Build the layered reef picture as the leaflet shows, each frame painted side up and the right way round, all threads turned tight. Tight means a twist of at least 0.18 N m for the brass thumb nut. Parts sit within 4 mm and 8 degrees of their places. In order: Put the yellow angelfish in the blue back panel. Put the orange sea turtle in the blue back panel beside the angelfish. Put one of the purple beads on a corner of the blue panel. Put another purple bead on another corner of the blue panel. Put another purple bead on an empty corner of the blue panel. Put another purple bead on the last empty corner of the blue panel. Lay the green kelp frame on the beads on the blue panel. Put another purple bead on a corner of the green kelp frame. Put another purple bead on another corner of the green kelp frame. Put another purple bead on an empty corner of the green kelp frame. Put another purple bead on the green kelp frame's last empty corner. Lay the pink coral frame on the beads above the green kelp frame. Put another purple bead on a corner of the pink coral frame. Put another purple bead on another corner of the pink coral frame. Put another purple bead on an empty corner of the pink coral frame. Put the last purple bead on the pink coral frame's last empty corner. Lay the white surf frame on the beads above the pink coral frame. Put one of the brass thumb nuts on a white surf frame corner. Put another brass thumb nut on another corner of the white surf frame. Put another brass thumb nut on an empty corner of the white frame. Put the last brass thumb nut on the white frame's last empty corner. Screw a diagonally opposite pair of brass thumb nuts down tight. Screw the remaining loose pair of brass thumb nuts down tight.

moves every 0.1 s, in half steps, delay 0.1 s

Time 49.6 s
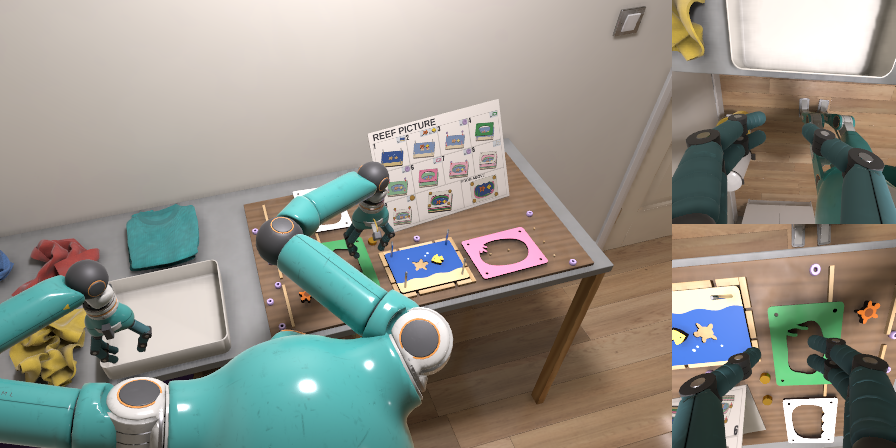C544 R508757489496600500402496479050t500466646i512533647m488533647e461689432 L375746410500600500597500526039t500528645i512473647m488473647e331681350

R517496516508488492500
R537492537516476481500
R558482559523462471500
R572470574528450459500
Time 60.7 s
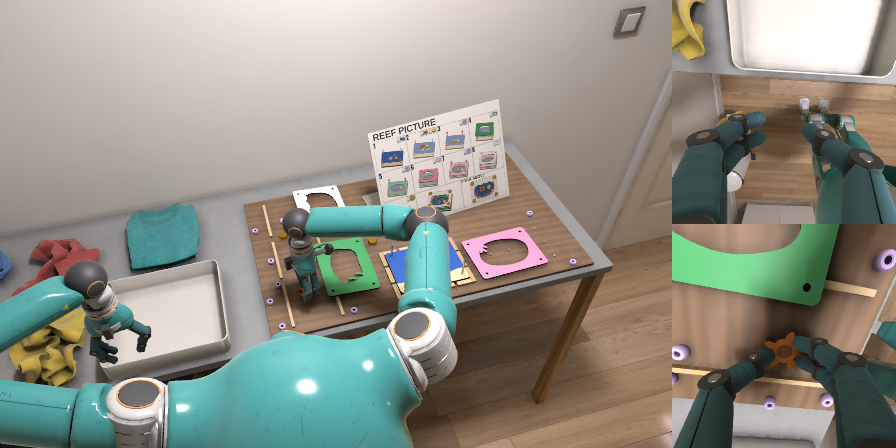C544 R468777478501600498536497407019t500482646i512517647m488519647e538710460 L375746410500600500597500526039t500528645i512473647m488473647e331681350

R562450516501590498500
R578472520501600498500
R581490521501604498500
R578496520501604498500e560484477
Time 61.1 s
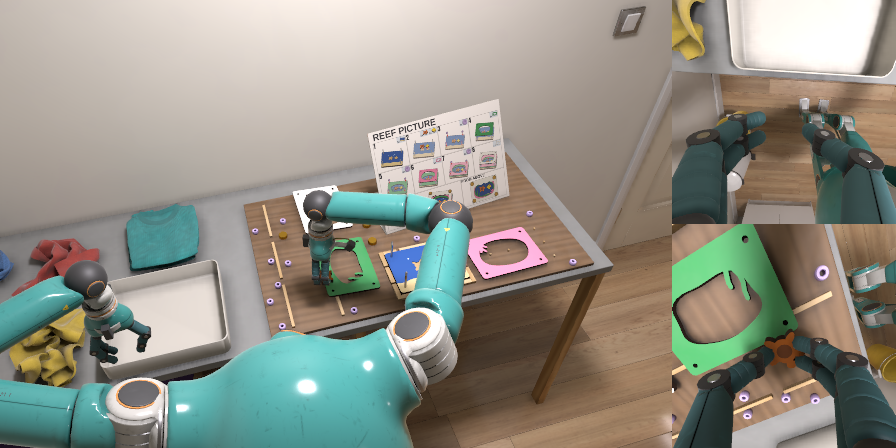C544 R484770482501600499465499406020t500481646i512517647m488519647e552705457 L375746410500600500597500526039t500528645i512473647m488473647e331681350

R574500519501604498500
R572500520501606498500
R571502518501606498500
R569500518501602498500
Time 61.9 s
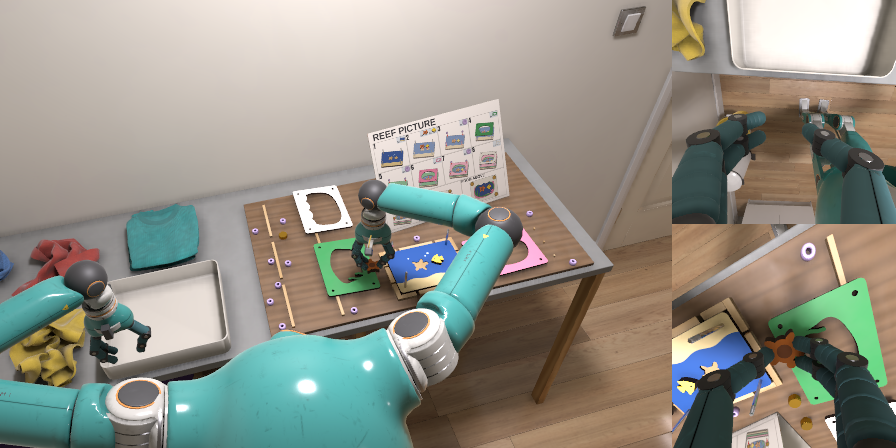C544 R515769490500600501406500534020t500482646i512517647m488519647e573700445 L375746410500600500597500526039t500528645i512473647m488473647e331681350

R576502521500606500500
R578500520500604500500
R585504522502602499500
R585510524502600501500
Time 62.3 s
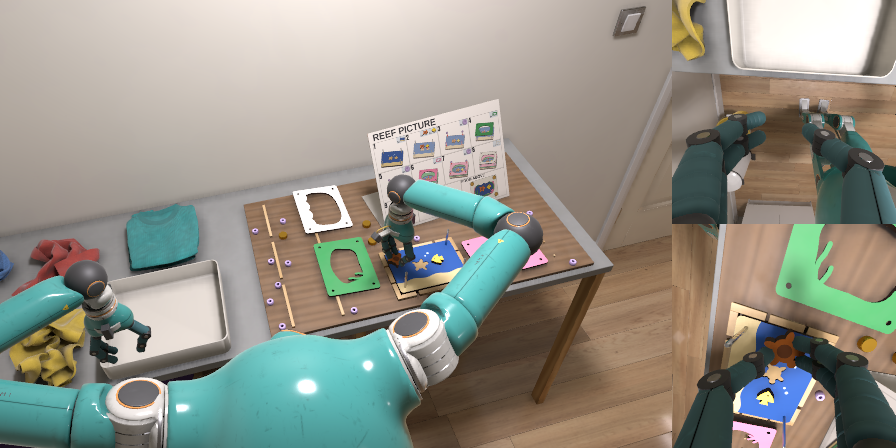C544 R533770494500600502459499591020t500482646i512517647m488519647e580698439 L375746410500600500597500526039t500528645i512473647m488473647e331681350

R572522520502584501500
R554532514501562502500
R529524507500532500500
hold
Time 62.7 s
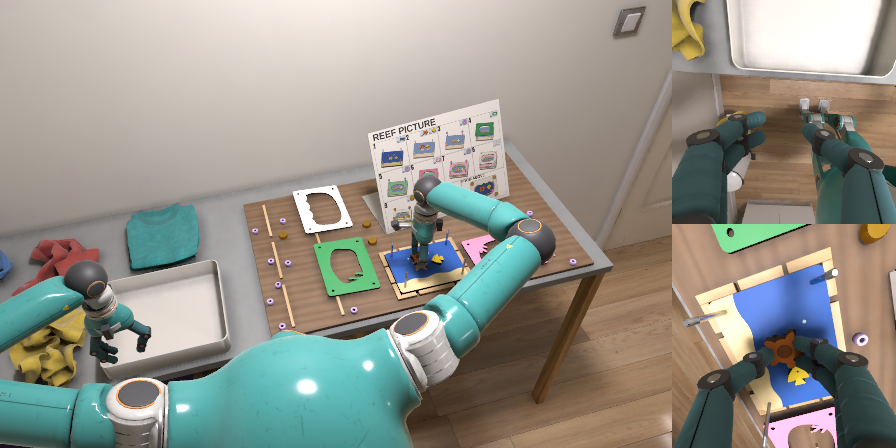C544 R545775497500600502505498600020t500482646i512517647m488519647e584700435 L375746410500600500597500526039t500528645i512473647m488473647e331681350

R500500500
R500500500500500500500
hold
R501506502503500497500
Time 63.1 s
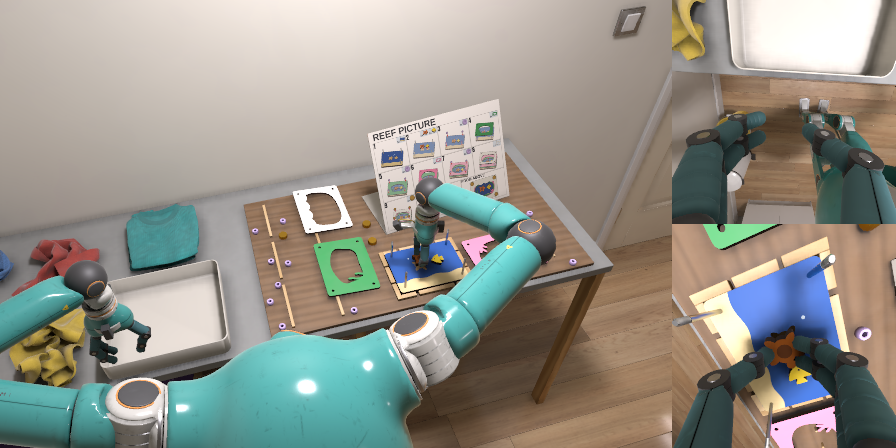C544 R545775497500600502505498600020t500482646i512517647m488519647e584700435 L375746410500600500597500526039t500528645i512473647m488473647e331681350

R501514504505498495500
R501516504503498495500
R501516502501500498500e495500505
R502514501
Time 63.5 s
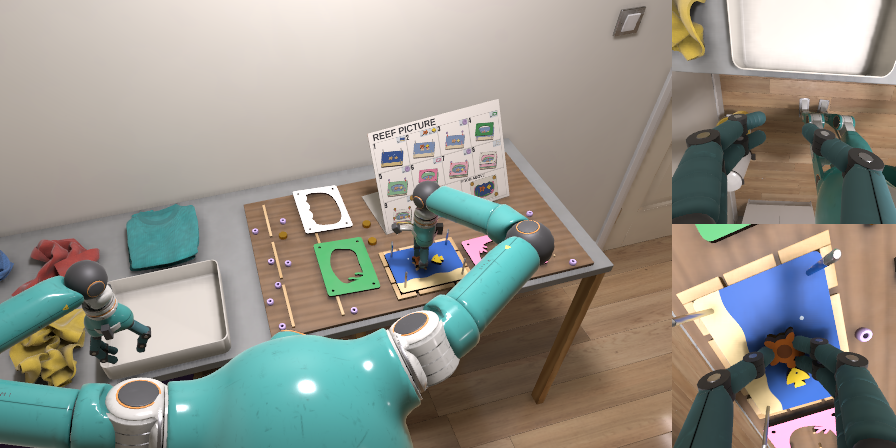C544 R545778498503600505505495600020t500482646i512517647m488519647e583700436 L375746410500600500597500526039t500528645i512473647m488473647e331681350

R502512499
R500508500
R500504500
hold
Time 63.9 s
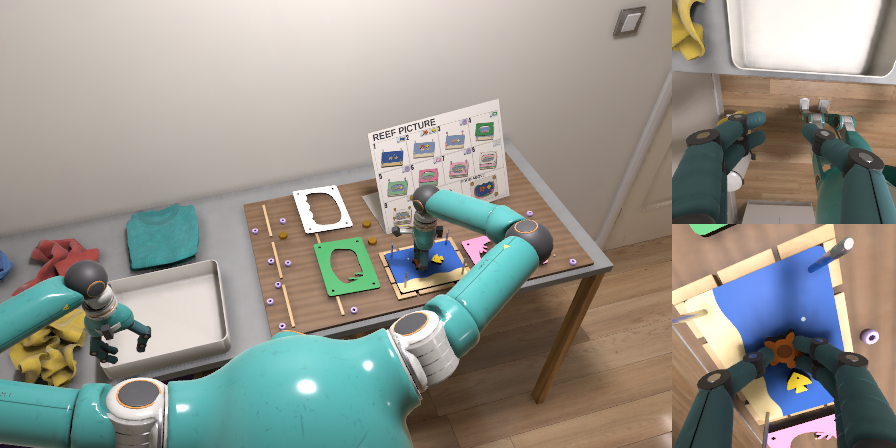C544 R545780498503600505505495600020t500482646i512517647m488520647e583701436 L375746410500600500597500526039t500528645i512473647m488473647e331681350

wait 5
R502502501
R502502501501500498500
hold
hold
hold
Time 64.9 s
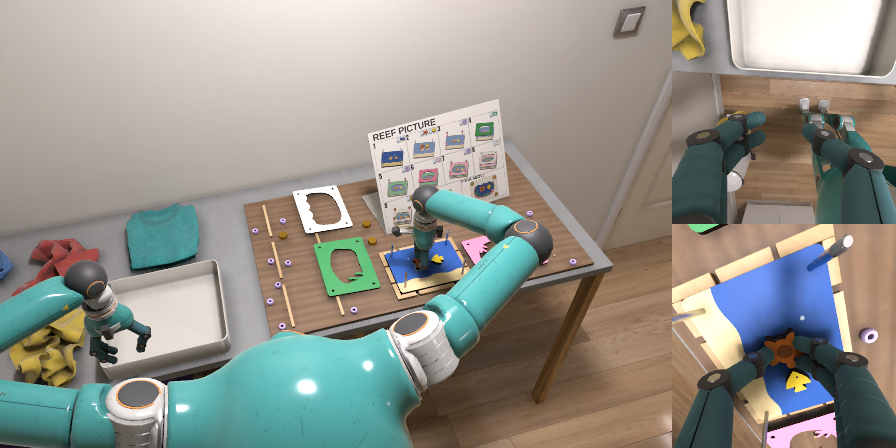C544 R545780498504600505505494600020t500482646i512517647m488520647e583701436 L375746410500600500597500526039t500528645i512473647m488473647e331681350

hold
R499502498
hold
R500502500
hold
hold
R500502500501500502500
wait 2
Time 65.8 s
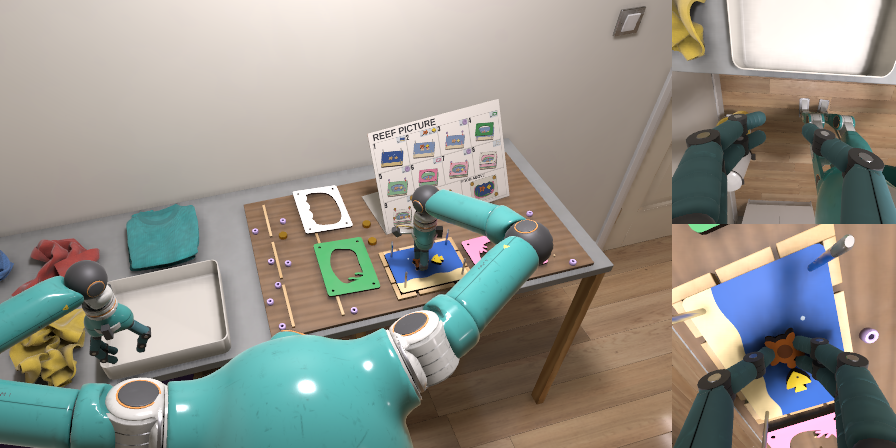C544 R545780498503600505505494600020t500482646i512517647m488520647e583701436 L375746410500600500597500526039t500528645i512473647m488473647e331681350

hold
R498502499502500501500
hold
hold
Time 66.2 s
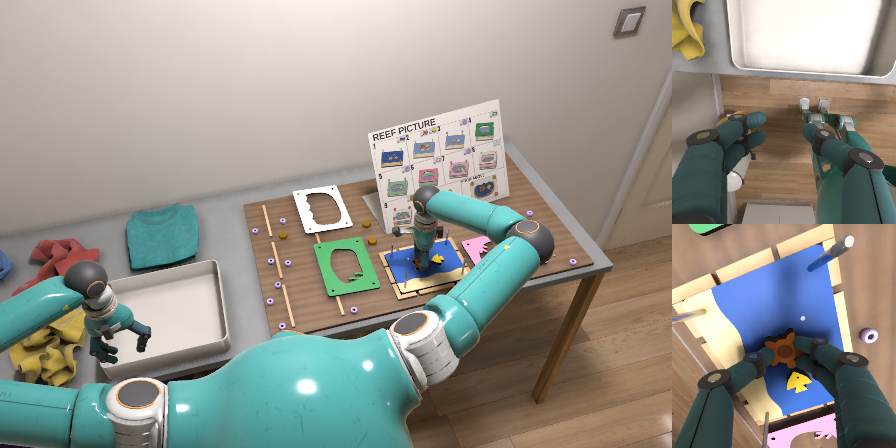C544 R545780498503600506505493600020t500482646i512517647m488520647e584700436 L375746410500600500597500526039t500528645i512473647m488473647e331681350

hold
Rt500501499i500498499m500498499
Rt500501500i500499500m500499500
Rt500498500i500501500m500502500
Rt500497500i500503500m500503500
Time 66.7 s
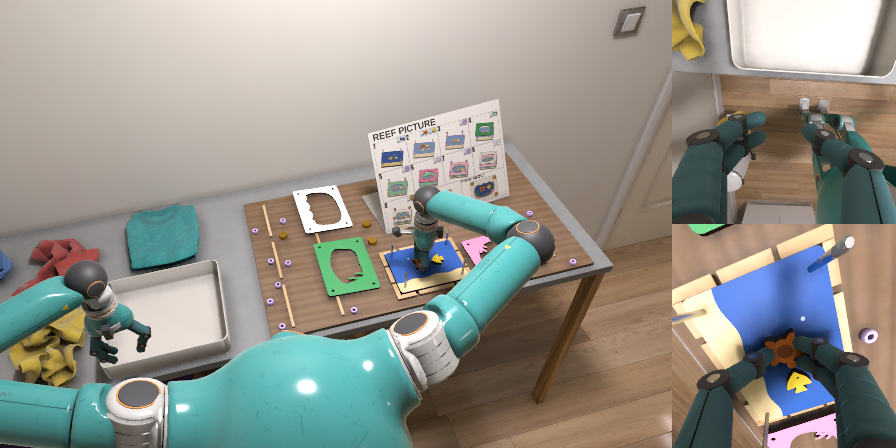C544 R545780498503600507505493600021t500482646i512518647m488521647e584700436 L375746410500600500597500526039t500528645i512473647m488473647e331681350

Rt500495500i500504500m500504500
R500502500t500493500i500506500m500505500
Rt500493501i500504500m500502500
Rt500494500m500499499
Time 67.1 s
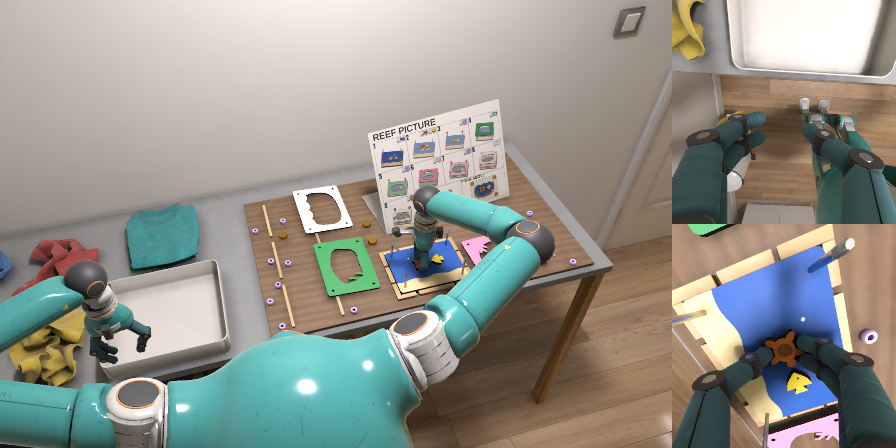C544 R545780498503600507505493600031t500477645i512523647m488525647e584700436 L375746410500600500597500526039t500528645i512473647m488473647e331681350

R500498500i500500499
R500490500m500498500
R500482500
R500480500t500502500
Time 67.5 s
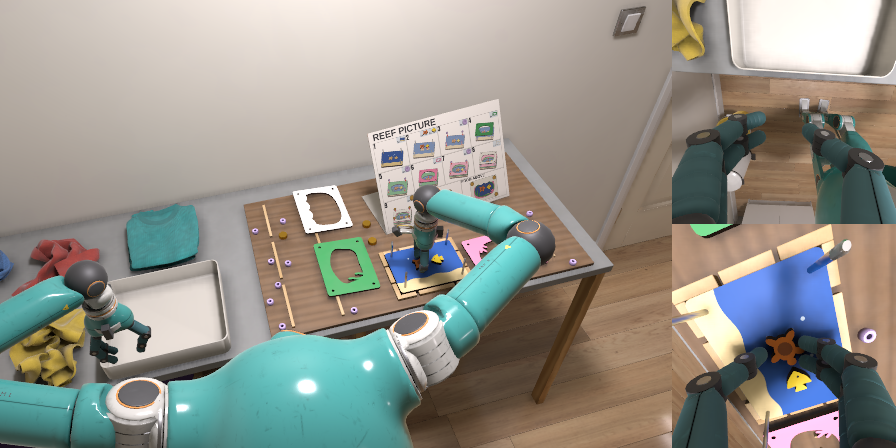C544 R545778498502600507505493600034t500473645i512523646m488523647e584700435 L375746410500600500597500526039t500528645i512473647m488473647e331681350

R500486500
hold
hold
hold
R498480501t500496500i500504500m500504500
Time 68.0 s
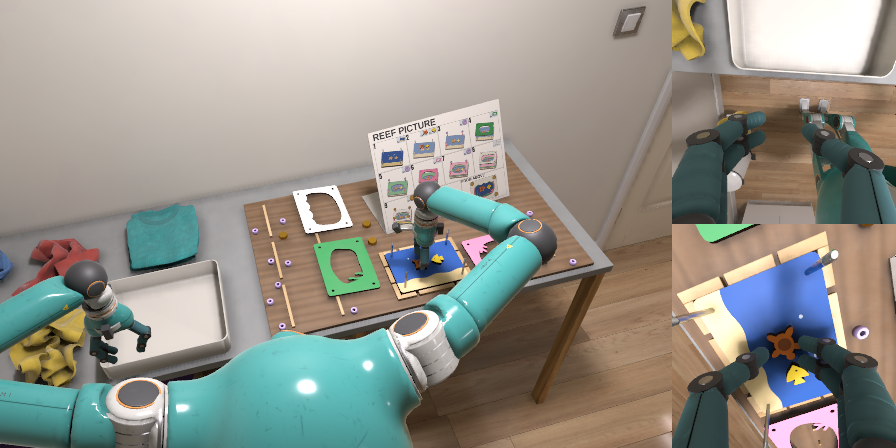C544 R545776498503600507505493600031t500475645i512523646m488523647e584699435 L375746410500600500597500526039t500528645i512473647m488473647e331681350

R491460498500498500500
R469442492
R444438484
R419454477
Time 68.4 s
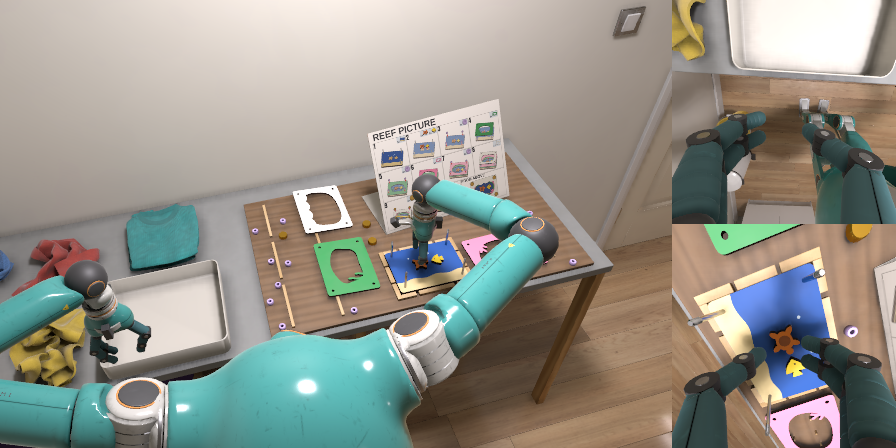C544 R541767497502600507504493600038t500472645i512527646m488527647e583695435 L375746410500600500597500526039t500528645i512473647m488473647e331681350

R403476473498498501500
R396492470e457504541
R394498469
R392500469
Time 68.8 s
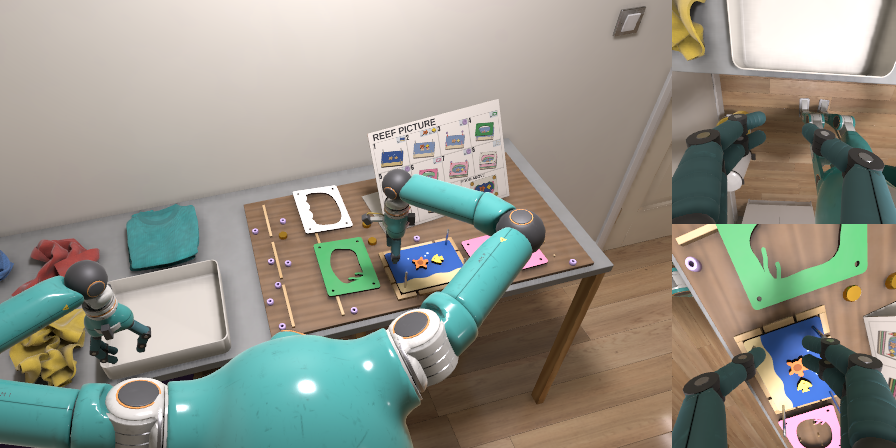C544 R520762491502600506503493600039t500471645i512527646m488527647e575696443 L375746410500600500597500526039t500528645i512473647m488473647e331681350

R394500469498498501500
R396500470
R394500469
R392500469e424508540
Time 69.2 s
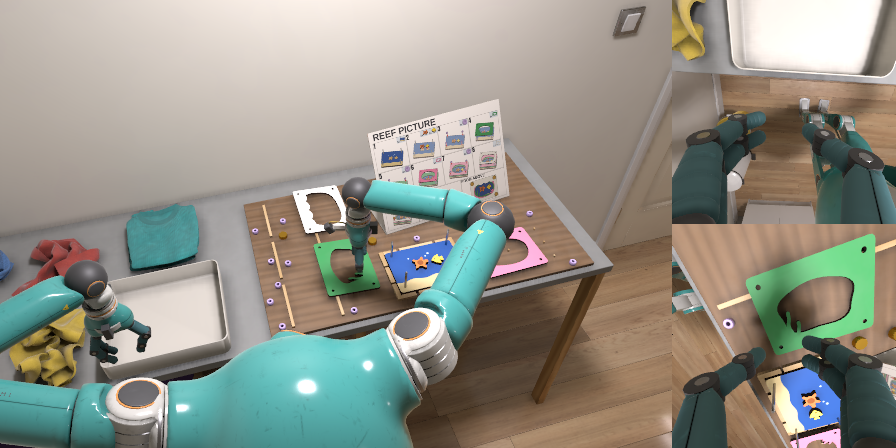C544 R496762485502600506502494600039t500471645i512527646m488527647e561700453 L375746410500600500597500526039t500528645i512473647m488473647e331681350

R395500471501498502500e418506535
R394500469e415508530
R394500469498498501500e410510527
R396502470498498501500e406508522
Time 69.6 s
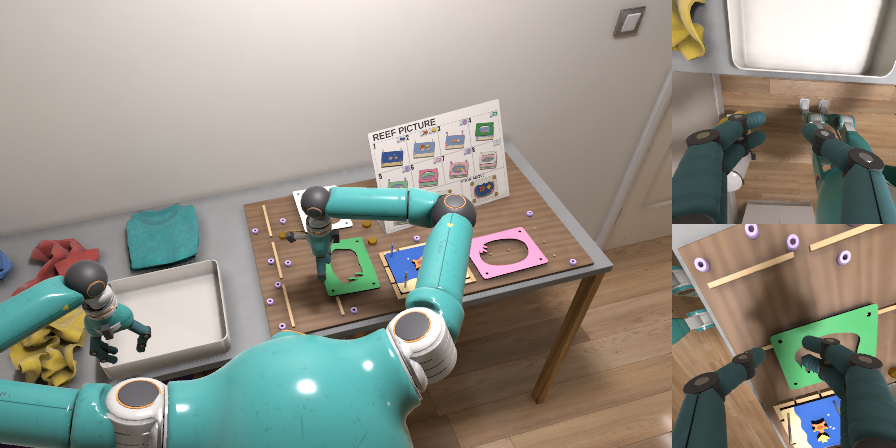C544 R473762478501600506502494600039t500471645i512527646m488527647e542702460 L375746410500600500597500526039t500528645i512473647m488473647e331681350

R398506470
R399516472
R410538473501498502500
R436554480
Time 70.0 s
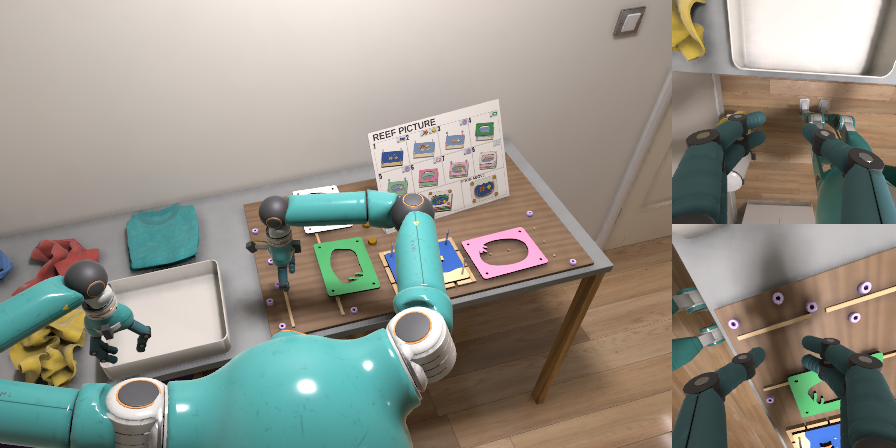C544 R451765472501600505501495600039t500471645i512527646m488527647e522705462 L375746410500600500597500526039t500528645i512473647m488473647e331681350

R466560491
R489540497
R498514499
hold
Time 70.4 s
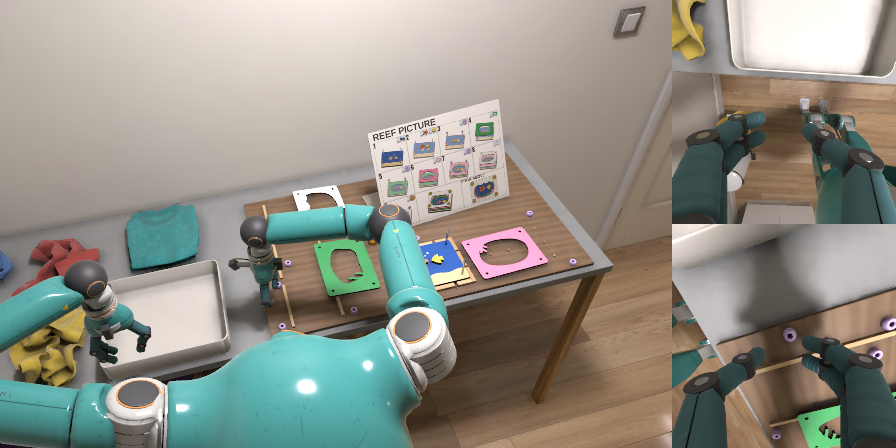C544 R444775470500600505500495600039t500471645i512527646m488527647e517711461 L375746410500600500597500526039t500528645i512473647m488473647e331681350

hold
R497518505t500504500i500496500m500495500
R494534510
R494540510t500504500i500496500m500494500
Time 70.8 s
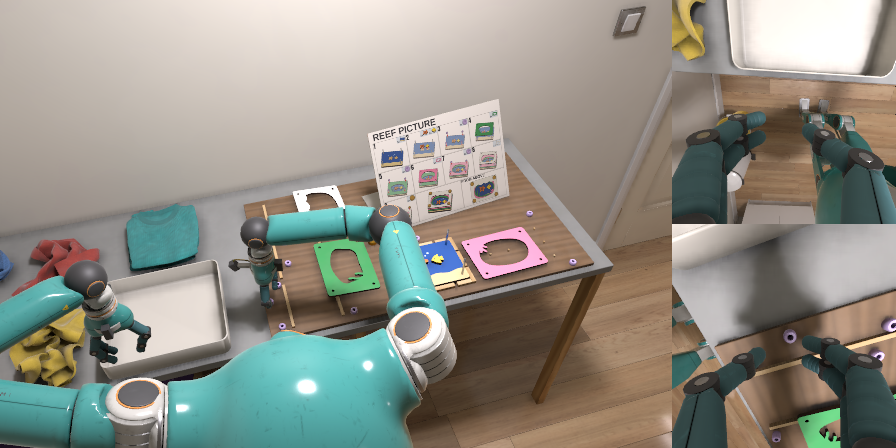C544 R443777471500600505500495600035t500473645i512526646m488525647e516713461 L375746410500600500597500526039t500528645i512473647m488473647e331681350

R496536507t500504500i500496500m500494499
R497526505t500504500i500496500m500494499
R499514502t500504500i500496500m500495500
Rt500504500i500496500m500496500
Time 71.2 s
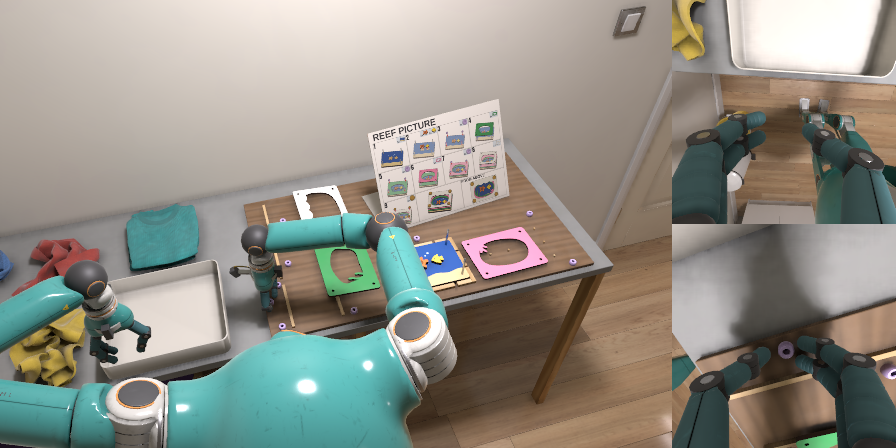C544 R443784472500600505500495600025t500478645i512521646m488518646e515716460 L375746410500600500597500526039t500528645i512473647m488473647e331681350

Rt500504500i500496500m500496500
Rt500504500i500496500m500495500
Rt500504500i500496500
Rt500504500i500496500m500496500
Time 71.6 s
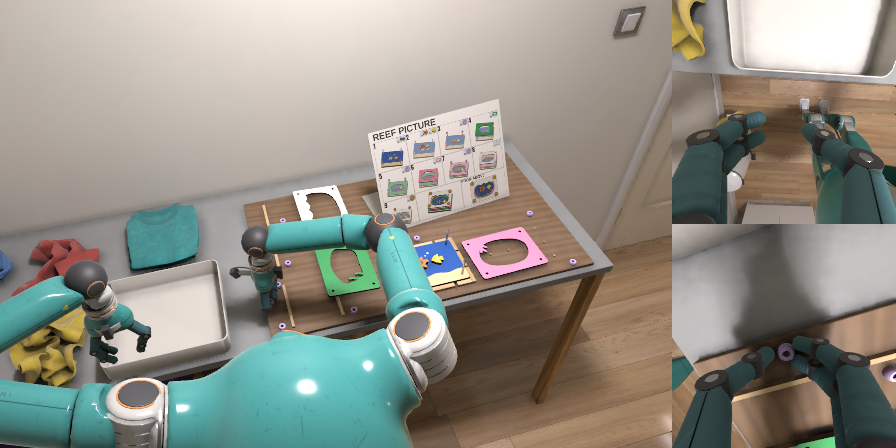C544 R443784472500600505500495600016t500482645i512516646m488513646e515716460 L375746410500600500597500526039t500528645i512473647m488473647e331681350

Rt500505500i500496500m500495500
Rt500505500i500496500m500495500
Rt500505500i500496500m500495500
R501500502t500502500i500499500m500499500
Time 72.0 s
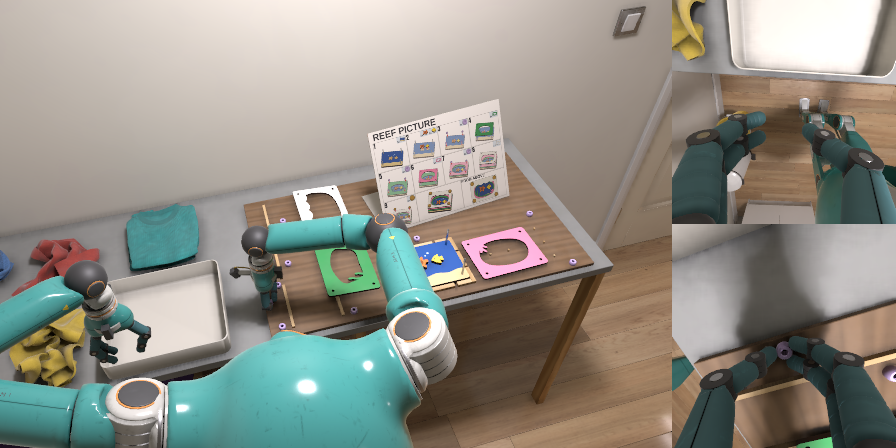C544 R443784472500600505500495600010t500484646i512513647m488509647e515716460 L375746410500600500597500526039t500528645i512473647m488473647e331681350

R501486502t500506498i500498499m500497498e501484504
R505468503t500510496i500495498m500494497
R526450512t500512495i500492497m500491496
R551446521
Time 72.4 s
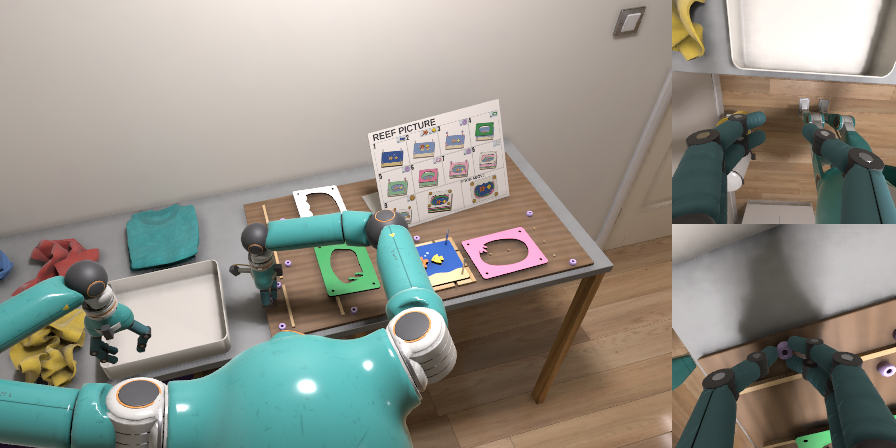C544 R444779473500600505500495600008t500486646i512512647m488509647e518712461 L375746410500600500597500526039t500528645i512473647m488473647e331681350

R573454532t500511495i500491497m500490496
R584468535
R591474537
R592476539e580476488
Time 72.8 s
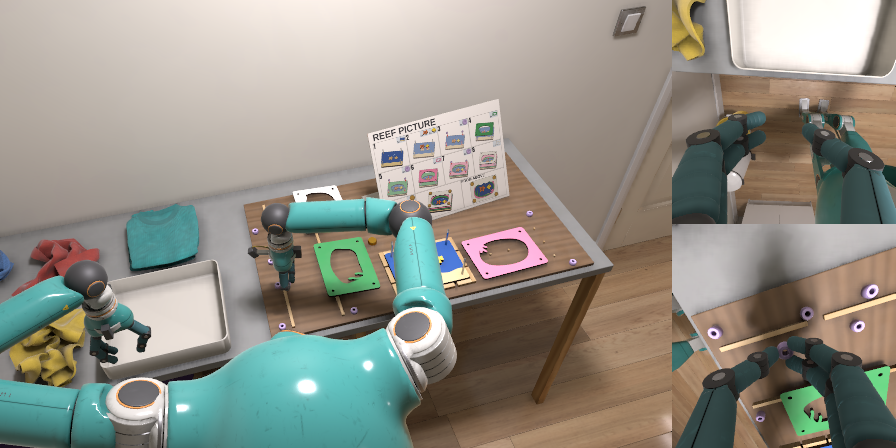C544 R460770479500600506500494600007t500487645i512512647m488509647e535707461 L375746410500600500597500526039t500528645i512473647m488473647e331681350

R592478539e577476485
R592478539e574478482
R592480539
R592476539
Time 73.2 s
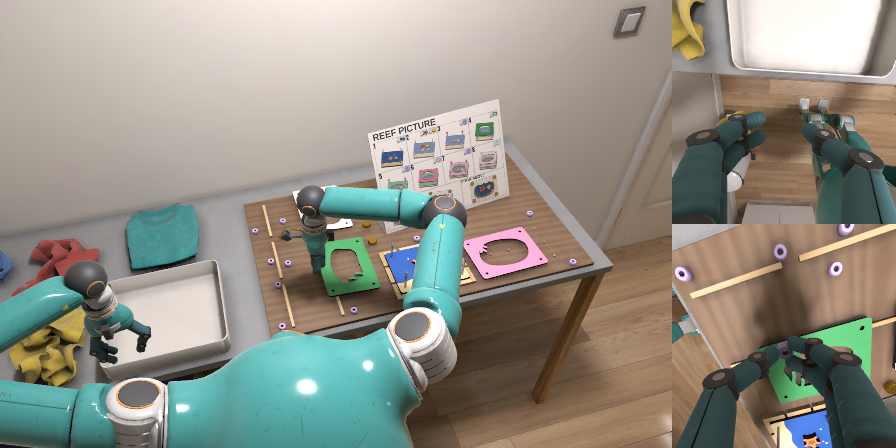C544 R480765487500600505500495600007t500487645i512512647m488509647e551702457 L375747410500600500597500526039t500528645i512473647m488473647e331681350

R594478539
R592478539
R590478540
R591478537
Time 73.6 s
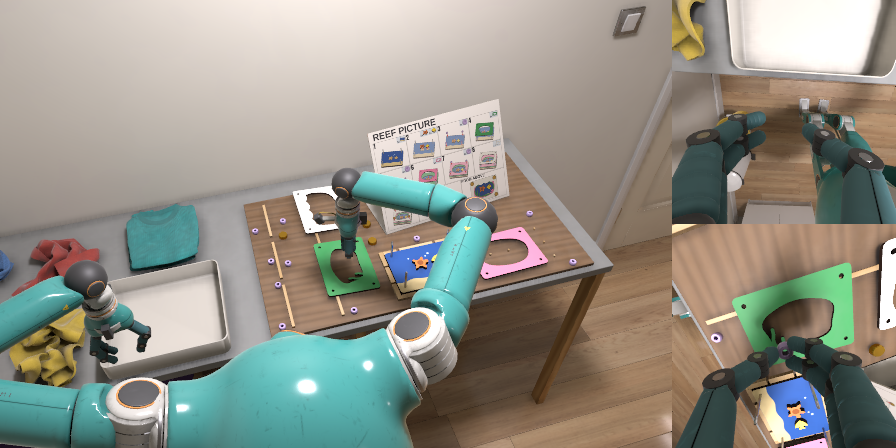C544 R501760496500600505500495600007t500487645i512512647m488509647e564699451 L375746410500600500597500526039t500528645i512473647m488473647e331681350

R592480539e542480472
R589486538
R575502531500500500500
R554518523
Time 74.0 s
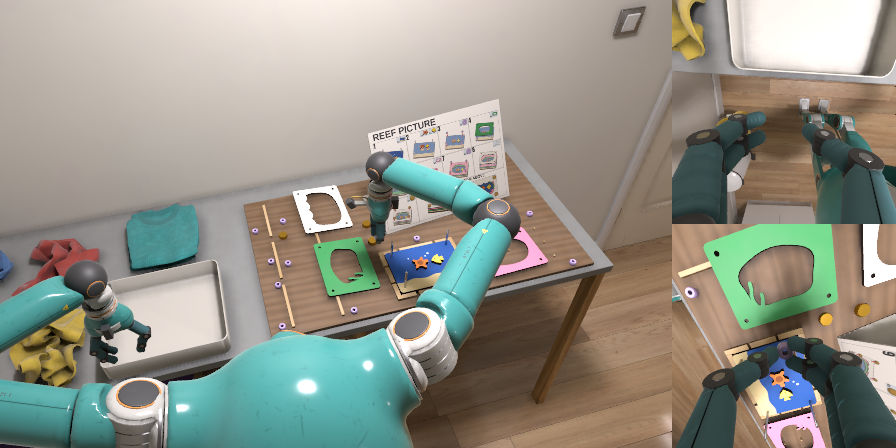C544 R520757503500600505500495600007t500487645i512512647m488509647e571696446 L375746410500600500597500526039t500528645i512473647m488473647e331681350

R528516513
hold
hold
hold
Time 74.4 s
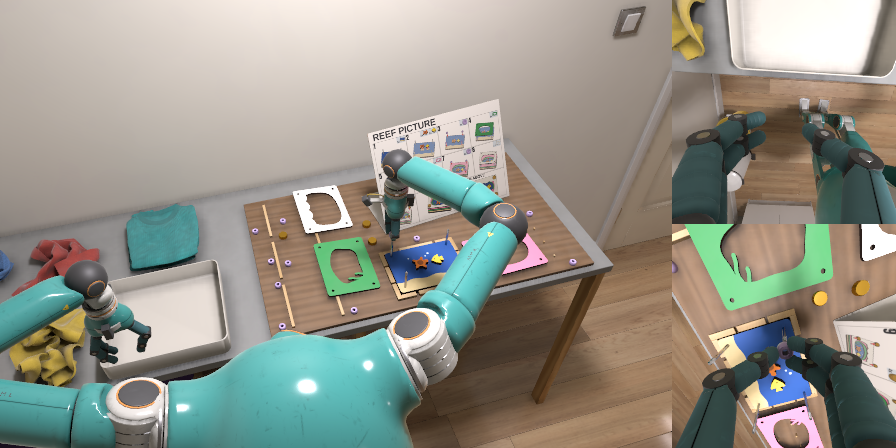C544 R526759506500600505500495600007t500487645i512512647m488509647e572697446 L375746410500600500597500526039t500528645i512473647m488473647e331681350

hold
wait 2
R498500499
hold
hold
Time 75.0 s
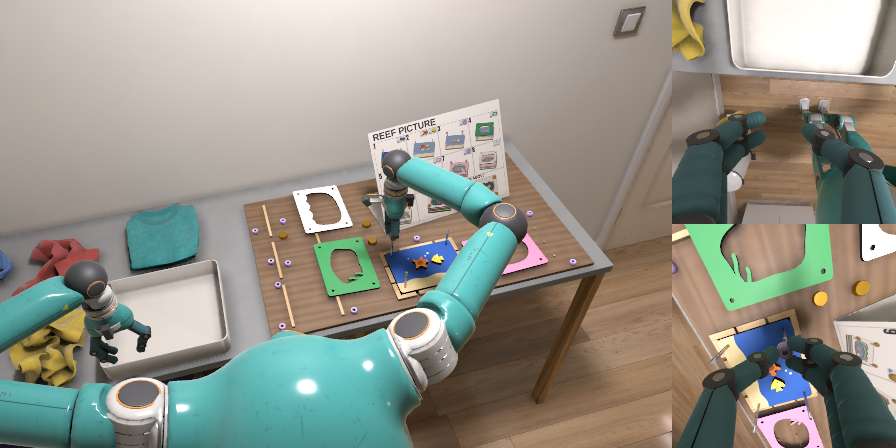C544 R525759505500600505500495600007t500487645i512512647m488509647e572697446 L375746410500600500597500526039t500528645i512473647m488473647e331681350

hold
R502508501502500501500
R503516503504500501500
R502520501
R501520502502500501500
